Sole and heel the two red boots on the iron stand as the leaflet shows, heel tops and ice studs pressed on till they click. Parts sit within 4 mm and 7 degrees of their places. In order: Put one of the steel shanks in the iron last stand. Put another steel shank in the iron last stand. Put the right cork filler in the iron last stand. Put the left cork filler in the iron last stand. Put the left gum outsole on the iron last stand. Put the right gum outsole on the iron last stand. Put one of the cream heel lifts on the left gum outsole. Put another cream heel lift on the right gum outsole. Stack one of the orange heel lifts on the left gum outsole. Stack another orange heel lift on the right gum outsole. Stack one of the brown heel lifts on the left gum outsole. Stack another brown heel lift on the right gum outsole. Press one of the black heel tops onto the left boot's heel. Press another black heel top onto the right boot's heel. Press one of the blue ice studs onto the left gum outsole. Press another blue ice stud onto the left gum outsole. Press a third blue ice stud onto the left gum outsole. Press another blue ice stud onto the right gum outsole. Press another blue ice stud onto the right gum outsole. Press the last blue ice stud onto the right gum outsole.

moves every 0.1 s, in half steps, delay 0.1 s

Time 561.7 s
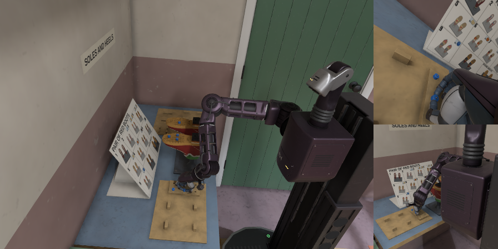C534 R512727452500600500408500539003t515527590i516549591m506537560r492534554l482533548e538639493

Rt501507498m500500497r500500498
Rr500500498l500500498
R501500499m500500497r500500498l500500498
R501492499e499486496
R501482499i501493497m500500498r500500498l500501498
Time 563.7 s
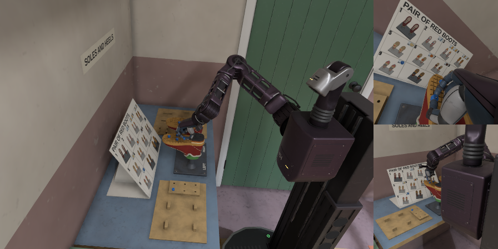C534 R510674484500600500412500547003t515528590i516549591m506538553r491535547l482535543e564607528

R492476594501504499500e560520553
R490498599501504501500
R490516599501506501500e546558547
R490528596e541568541
R492536594501504499500e535566533
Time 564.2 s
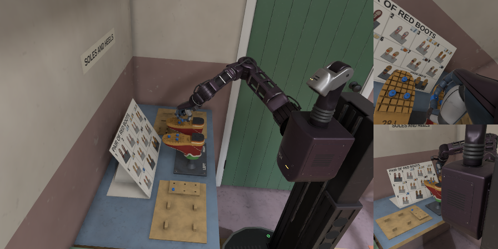C534 R507670510500600500414500551003t515528590i516549591m506538553r491535547l482535543e579615542

R492540589501506501500e530556524
R494538579501506501500e528544518
R496530561e522528512
R497522541501502501500e511518506
R498510521501502501500
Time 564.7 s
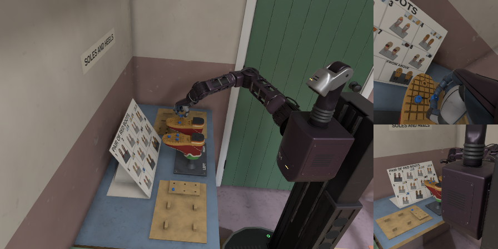C534 R505679533500600500416500554003t515528590i516549591m506538553r491535547l482535543e587628548

hold
hold
hold
hold
hold
R499510496503500503500
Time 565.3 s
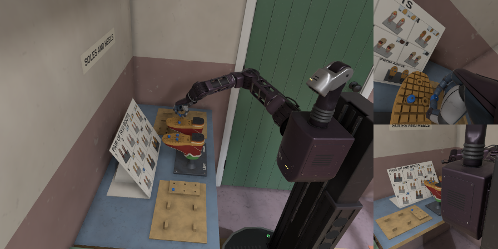C534 R505680536500600500416500555003t515528590i516549591m506538553r491535547l482535543e588630548

R499518493505500506500
R499518493
R500512497
R501510499
R501510499e501508501
